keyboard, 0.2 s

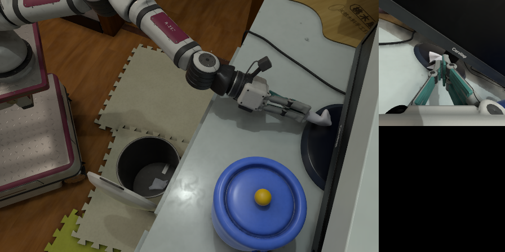R 255 603 331, 92 20 -32, -19 -50 -85, 1. Camera 1429, -1 90 44, 100 1 0

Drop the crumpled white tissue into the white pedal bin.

> a28 r30 w11 i1 j4 x1
